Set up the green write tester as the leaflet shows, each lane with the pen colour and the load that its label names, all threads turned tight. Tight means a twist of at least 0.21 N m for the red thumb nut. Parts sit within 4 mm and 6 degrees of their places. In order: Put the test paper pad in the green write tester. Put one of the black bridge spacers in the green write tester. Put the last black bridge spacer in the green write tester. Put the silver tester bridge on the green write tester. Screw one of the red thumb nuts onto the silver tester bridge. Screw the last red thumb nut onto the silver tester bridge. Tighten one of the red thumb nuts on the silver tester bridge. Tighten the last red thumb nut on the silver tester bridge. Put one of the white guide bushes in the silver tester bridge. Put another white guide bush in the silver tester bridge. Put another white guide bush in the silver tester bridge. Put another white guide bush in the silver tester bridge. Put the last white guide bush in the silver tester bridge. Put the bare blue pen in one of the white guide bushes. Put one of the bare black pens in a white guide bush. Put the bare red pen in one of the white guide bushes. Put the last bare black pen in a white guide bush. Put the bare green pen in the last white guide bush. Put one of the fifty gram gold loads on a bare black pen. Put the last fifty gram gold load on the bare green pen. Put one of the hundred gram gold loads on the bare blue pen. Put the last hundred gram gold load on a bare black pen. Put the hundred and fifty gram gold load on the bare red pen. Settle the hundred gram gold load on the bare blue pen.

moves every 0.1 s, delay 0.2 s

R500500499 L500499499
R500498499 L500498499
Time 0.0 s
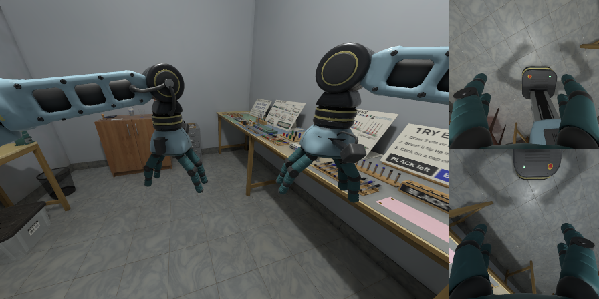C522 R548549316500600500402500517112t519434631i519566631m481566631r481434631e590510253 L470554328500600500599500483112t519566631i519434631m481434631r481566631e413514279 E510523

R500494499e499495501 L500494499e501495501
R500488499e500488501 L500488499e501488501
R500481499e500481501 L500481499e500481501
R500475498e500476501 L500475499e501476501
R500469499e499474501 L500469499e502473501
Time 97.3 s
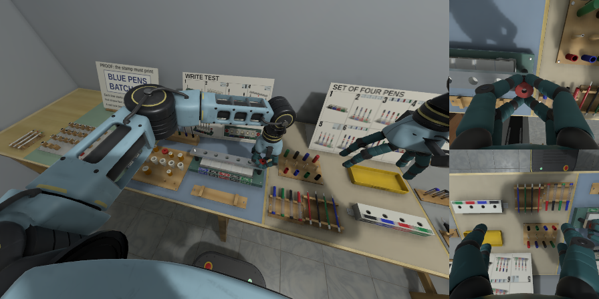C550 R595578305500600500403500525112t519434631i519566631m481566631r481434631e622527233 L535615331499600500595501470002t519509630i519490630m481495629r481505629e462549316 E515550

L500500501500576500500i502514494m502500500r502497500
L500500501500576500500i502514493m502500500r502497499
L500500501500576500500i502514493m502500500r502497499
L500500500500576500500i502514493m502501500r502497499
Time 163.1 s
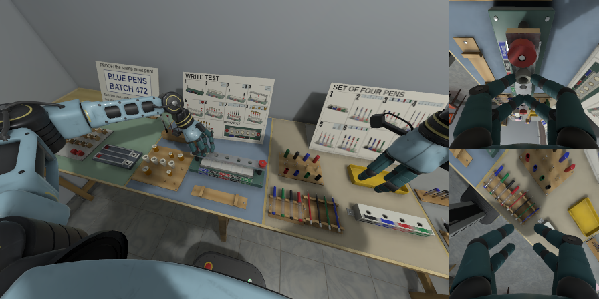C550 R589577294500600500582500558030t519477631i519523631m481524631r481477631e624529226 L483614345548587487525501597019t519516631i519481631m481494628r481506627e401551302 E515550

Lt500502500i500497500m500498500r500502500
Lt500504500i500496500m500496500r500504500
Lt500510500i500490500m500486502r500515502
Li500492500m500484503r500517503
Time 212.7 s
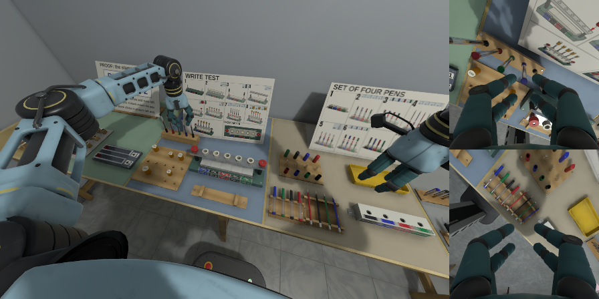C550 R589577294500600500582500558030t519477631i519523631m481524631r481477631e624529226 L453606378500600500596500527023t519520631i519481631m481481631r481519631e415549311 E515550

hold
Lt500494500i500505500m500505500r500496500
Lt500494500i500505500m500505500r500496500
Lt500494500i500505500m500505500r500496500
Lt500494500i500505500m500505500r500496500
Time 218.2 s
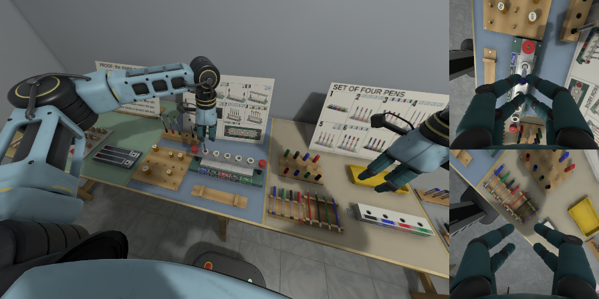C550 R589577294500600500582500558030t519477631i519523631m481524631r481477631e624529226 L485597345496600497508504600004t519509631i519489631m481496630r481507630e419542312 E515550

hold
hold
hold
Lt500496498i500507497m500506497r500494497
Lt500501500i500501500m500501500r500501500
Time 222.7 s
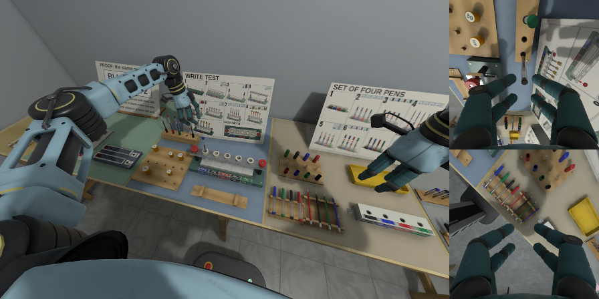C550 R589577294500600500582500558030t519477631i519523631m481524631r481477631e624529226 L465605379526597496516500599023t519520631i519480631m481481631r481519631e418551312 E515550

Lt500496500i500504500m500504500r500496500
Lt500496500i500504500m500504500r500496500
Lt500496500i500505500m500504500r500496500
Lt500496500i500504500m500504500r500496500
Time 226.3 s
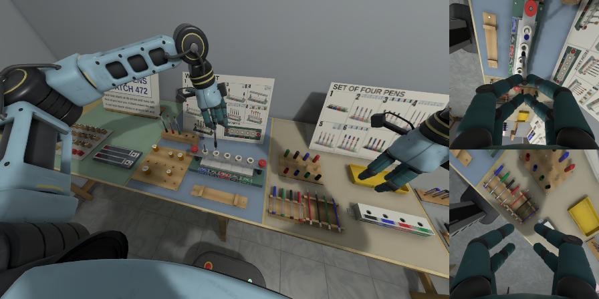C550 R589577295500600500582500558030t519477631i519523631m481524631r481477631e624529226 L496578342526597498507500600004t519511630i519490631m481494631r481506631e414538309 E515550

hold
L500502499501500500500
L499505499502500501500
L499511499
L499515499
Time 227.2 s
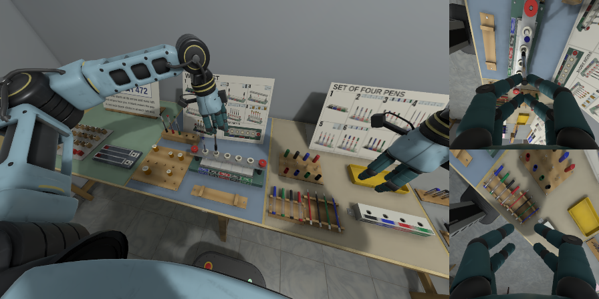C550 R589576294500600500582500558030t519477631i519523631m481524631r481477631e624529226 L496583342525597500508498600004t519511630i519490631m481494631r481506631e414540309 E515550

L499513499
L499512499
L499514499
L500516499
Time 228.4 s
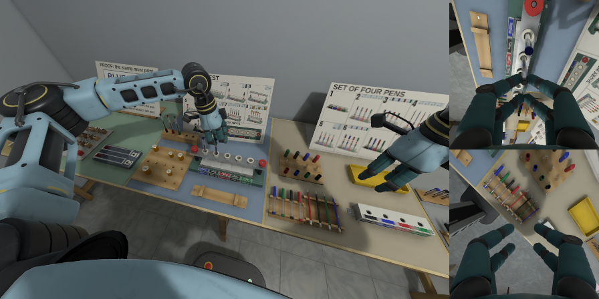C550 R589576294500600500582500558030t519477631i519523631m481524631r481477631e624529226 L496597342525597500508498600004t519511630i519490631m481494631r481506631e413545309 E515550

Lt500496499i500506498m500506498r500494498
Lt501500500i500499500m500499500r500499500
Lt500502500i500498500m500498500r500502500
Lt500504500i500496500m500496500r500504500
Lt499509500i500492500m500489500r500512500
Lt500508500i500492500m500489500
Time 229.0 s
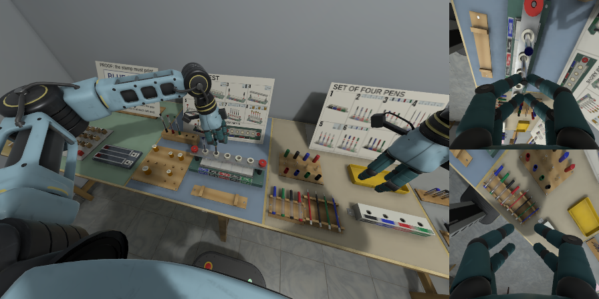C550 R589577294500600500582500558030t519477631i519523631m481524631r481477631e624529226 L496597342525597500508498600007t519512631i519488631m481492631r481507631e413545309 E515550

Lt500504500i500495500r500509500
hold
L500495499m500498500
L500487499500499500500
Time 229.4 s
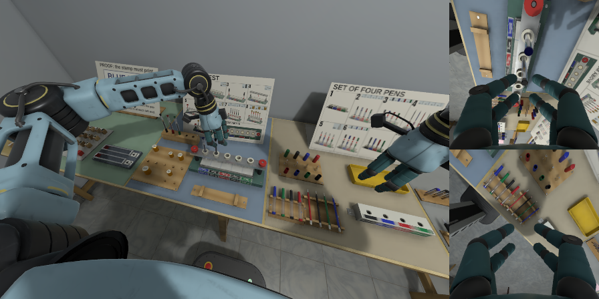C550 R589577294500600500582500558030t519477631i519523631m481524631r481477631e624529226 L496597342525597500508498600023t519520631i519481631m481483631r481517631e413545309 E515550

L495476503500496501500
L488465509500492502500
L475465520500488503500e497483496
L463474531500484505500
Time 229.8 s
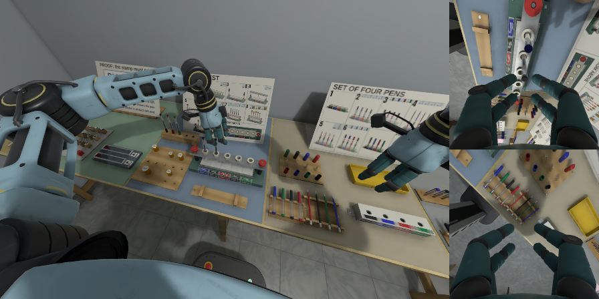C550 R589577294500600500582500558030t519477631i519523631m481524631r481477631e624529226 L496594342525597500506498600023t519520631i519481631m481481631r481519631e413544309 E515550

L453486540499480506500
L447497545499477507500
L445503546498475507500
L444506547498474508500
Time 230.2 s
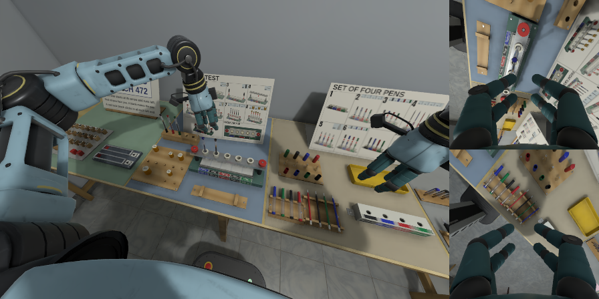C550 R589577295500600500582500558030t519477631i519523631m481524631r481477631e624529226 L485585351520598503490499599023t519520631i519481631m481481631r481519631e411540307 E515550

L444507547497474508500
L444507547497474508500
L444507546497475507500
L443508546497476507500
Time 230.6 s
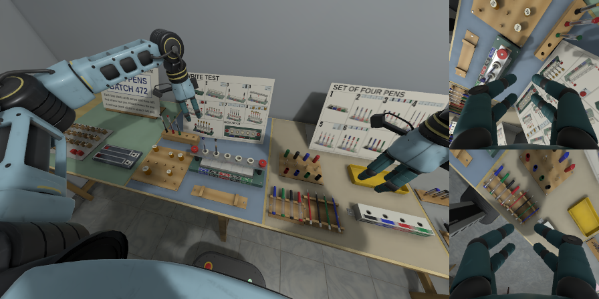C550 R589577294500600500582500558030t519477631i519523631m481524631r481477631e624529226 L467586367511599504462500593023t519520631i519481631m481481631r481519631e410540307 E515550

L445513544497478506500
L449519541498481505500
L460525531499485504500
L475527518500491504500
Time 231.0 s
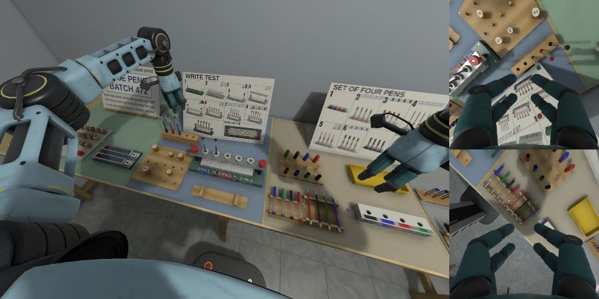C550 R589577294500600500582500558030t519477631i519523631m481524631r481477631e624529226 L448588382504600501439502579023t519520631i519481631m481481631r481519631e417541311 E515550

L488522508500495503500
L496513502
hold
hold
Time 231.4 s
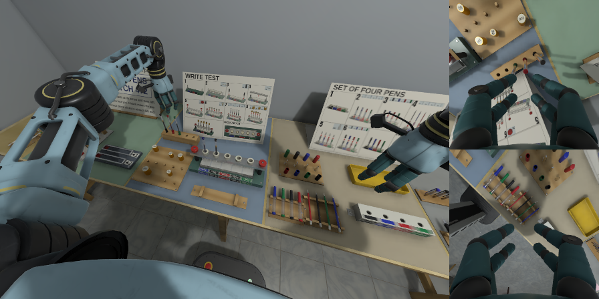C550 R589577294500600500582500558030t519477631i519523631m481524631r481477631e624529226 L438596390501600499429501570023t519520631i519481631m481481631r481519631e426545314 E515550

hold
hold
L500508498501500500500
L500516498
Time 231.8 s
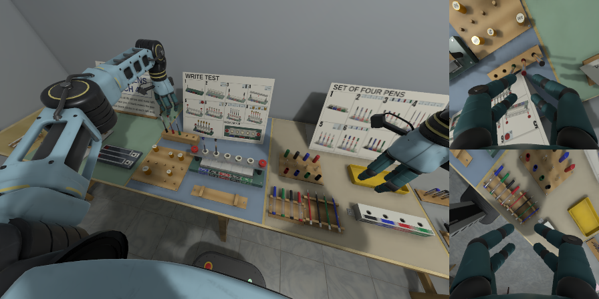C550 R589577294500600500582500558030t519477631i519523631m481524631r481477631e624529226 L438598390500600499428500569023t519520631i519481631m481481631r481519631e426546315 E515550

L500522498501501500500
L500522498
L500515498
hold
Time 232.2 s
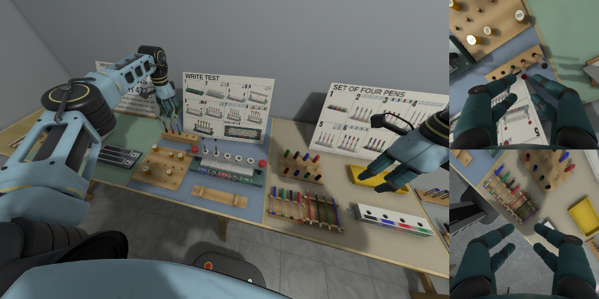C550 R589577294500600500582500558030t519477631i519523631m481524631r481477631e624529226 L438603390500600500428500570023t519520631i519481631m481481631r481519631e425547314 E515550

hold
hold
hold
Lt500496500i500505500m500505500r500495500
hold
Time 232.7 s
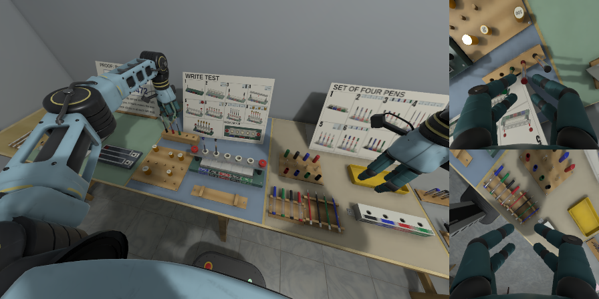C550 R589577294500600500582500558030t519477631i519523631m481524631r481477631e624529226 L438606390500600500429499570023t519520631i519481631m481481631r481519631e424549314 E515550

Lm500505500r500495500
Lt500496500i500505500m500505500r500495500
Li500505500m500505500r500495500
Lt500496500i500505500m500505500r500495500
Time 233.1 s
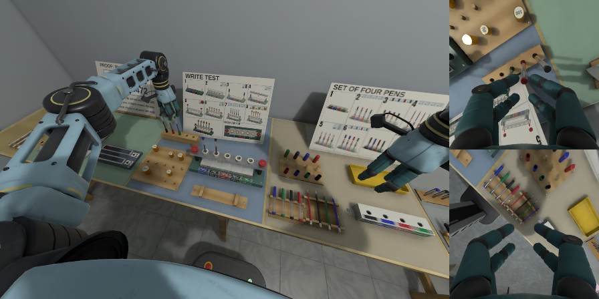C550 R589577294500600500582500558030t519477631i519523631m481524631r481477631e624529226 L438606390500600500429500570014t519516631i519485631m481485631r481515631e424549314 E515550

Lt500496500i500505500m500505500r500495500
Lt500498500i500502500m500505500r500495500
Lt500501500i500499500m500505500r500495500
Lt500498499i500504498m500502499r500498499
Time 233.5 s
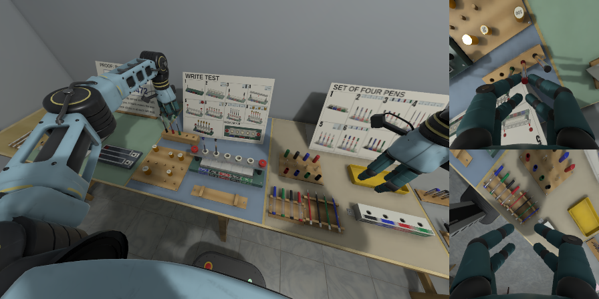C550 R589577294500600500582500558030t519477631i519523631m481524631r481477631e624529226 L438606390500600500429500570007t519512631i519489631m481491631r481509631e424549314 E515550

Lt500495498i500510496m500506496r500494496
Lt500491497i500514494m500511494r500489494
L500495499i500514494m500511494r500489494
L499487499
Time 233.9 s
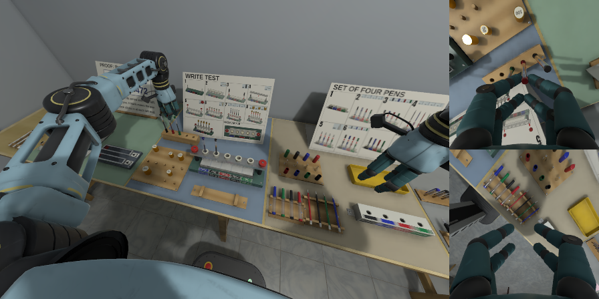C550 R589577294500600500582500558030t519477631i519523631m481524631r481477631e624529226 L438606390500600500429500570005t519512631i519490631m481494630r481506630e425549314 E515550

L500477498t500492497
L500469498
L505464494500502500500
L514461488500505500500
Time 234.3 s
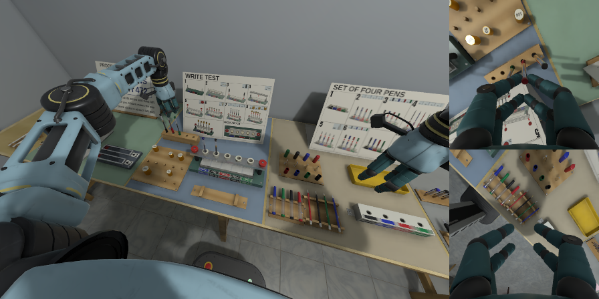C550 R589577294500600500582500558030t519477631i519523631m481524631r481477631e624529226 L438602390500600500429499570004t519511631i519491631m481494630r481506630e425548314 E515550

L528464479500509500500
L541470471500513500500e487483493
L551477464500516500500
L557482460499519500500
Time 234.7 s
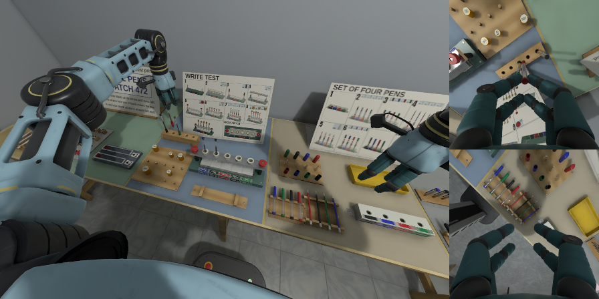C550 R589577294500600500582500558030t519477631i519523631m481524631r481477631e624529226 L443590387500600501433499574004t519511631i519491631m481494630r481506630e423542313 E515550

L559485458499521500500
L560486458499522500500
L559486457499522499500
L559486457499523499500
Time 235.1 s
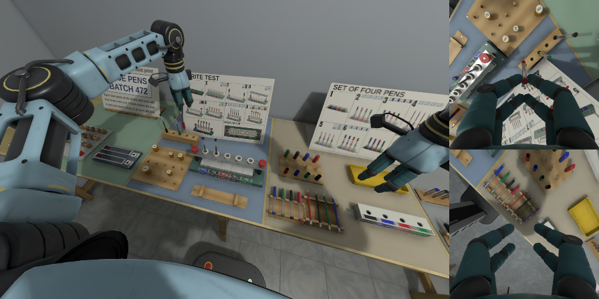C550 R589577294500600500582500558030t519477631i519523631m481524631r481477631e624529226 L462584375499600501450498587004t519511631i519491631m481494630r481506630e419538311 E515550

L559486457499523499500
L558487457499523500500
L558487455499522500500
L556487453499521500500
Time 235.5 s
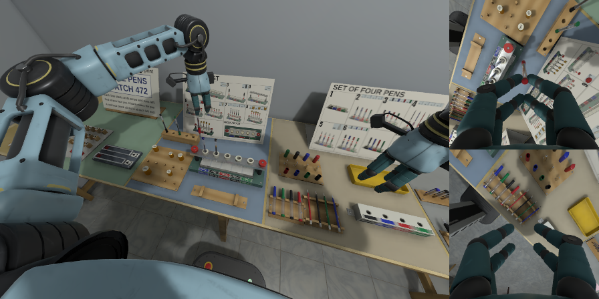C550 R589577294500600500582500558030t519477631i519523631m481524631r481477631e624529226 L481579361499600502474498597004t519511631i519491631m481494630r481506630e422536312 E515550

L551492453499519499500e526490503
L545499453500517499500e522492502
L534508461500513499500e516498502
L521516474499509499500
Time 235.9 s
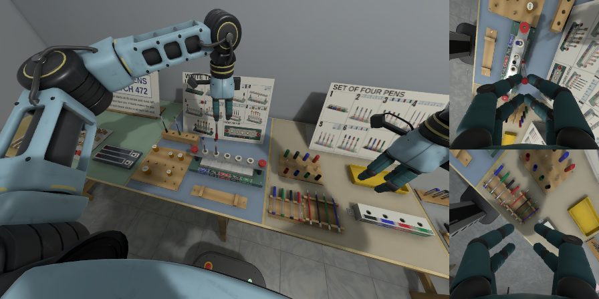C550 R589577294500600500582500558030t519477631i519523631m481524631r481477631e624529226 L500575347499600501497499600004t519511631i519491631m481494630r481506630e431533313 E515550

L509518487
hold
L499506498500501500500
hold
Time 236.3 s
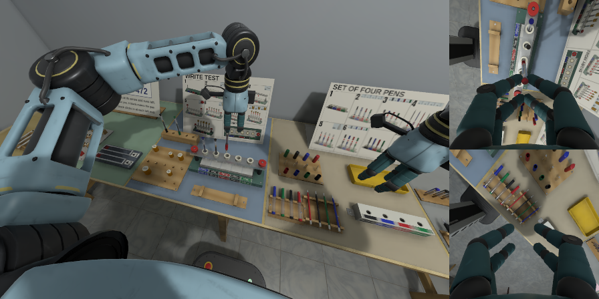C550 R589577294500600500582500557030t519477631i519523631m481524631r481477631e624529226 L507580339500600501507499600004t519511631i519491631m481494630r481506630e435533314 E515550

hold
hold
hold
hold
L498499500
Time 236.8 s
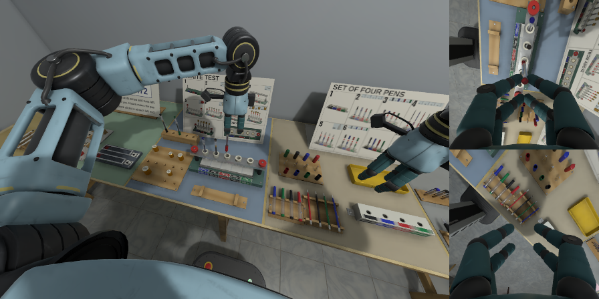C550 R589577294500600500582500558030t519477631i519523631m481524631r481477631e624529226 L507581339499600501508499600004t519511631i519491631m481494630r481506630e435533314 E515550

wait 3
L499500499500500498500
L499502499501500497500
L499508499
L499514499i500512495
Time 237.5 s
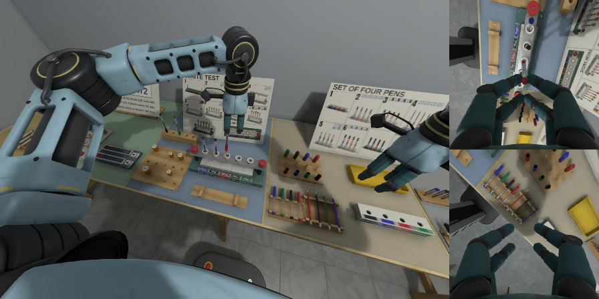C550 R589577294500600500582500558030t519477631i519523631m481524631r481477631e624529226 L507581339500600501508499600004t519511631i519491631m481494630r481506630e434533314 E515550

L499518499
L500518499
L499516499
L499515499
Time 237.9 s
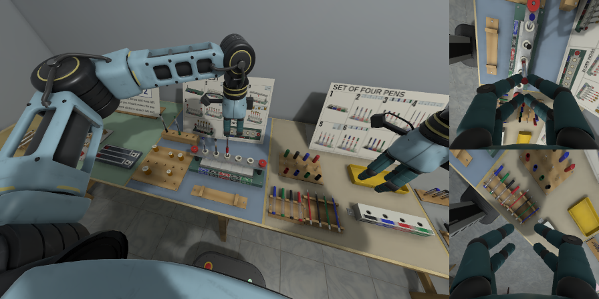C550 R589577294500600500582500558030t519477631i519523631m481524631r481477631e624529226 L507585339502600502508498600004t519511631i519490631m481494630r481506630e433535314 E515550

L499513500
L499512500
L499514499
L499516499
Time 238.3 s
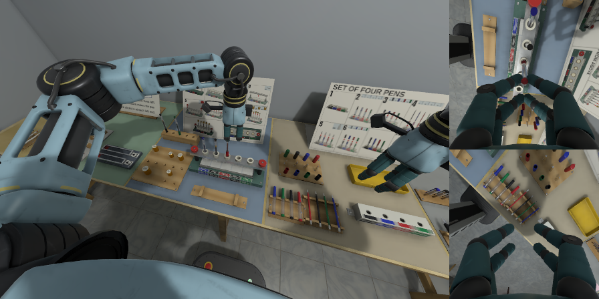C550 R589577294500600500582500558030t519477631i519523631m481524631r481477631e624529226 L507590339502600502508498600004t519511631i519490631m481494630r481506630e433537315 E515550

L499516499
L499513499
L499510499
L499507499
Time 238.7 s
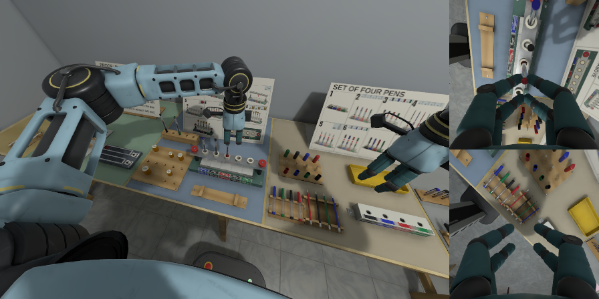C550 R589577294500600500582500558030t519477631i519523631m481524631r481477631e624529226 L507595339502600502508498600004t519511631i519490631m481494630r481506630e433540315 E515550

L499504499
hold
hold
Lt500494497i500509496m500508496r500492496
